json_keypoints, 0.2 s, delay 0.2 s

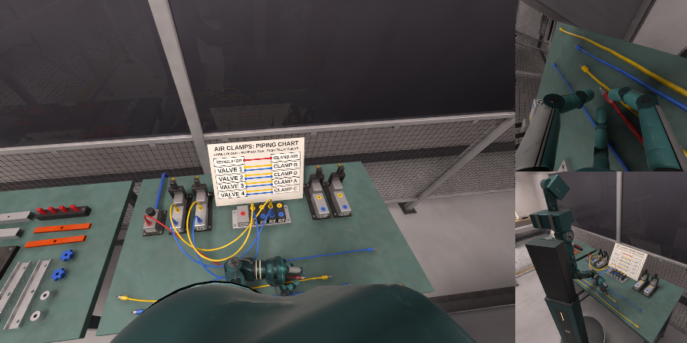R 162 -267 32, -43 -66 -61, 33 51 -79, 26, tips 0 -21 152, 19 11 152, -18 11 152. Base. Head -34 51. Camera 93 -43 869, 52 -35 -78, -56 -83 0
{"arm": {"points": [214.1, -187.9, 105.4, 154.5, -279.1, 50.0, 169.9, -255.4, 13.6], "thumb": [0.0, -21.1, 152.3], "index": [18.9, 10.9, 152.5], "middle": [-18.4, 10.6, 152.1]}, "base": [0.0, 0.0, 0.000], "head": [-0.593, 0.889]}

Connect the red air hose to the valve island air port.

{"arm": {"points": [225.9, -197.1, 100.4, 170.1, -290.6, 45.0, 184.4, -266.5, 8.8], "thumb": [0.0, -21.6, 152.6], "index": [19.1, 10.7, 152.8], "middle": [-19.3, 10.8, 152.3]}}
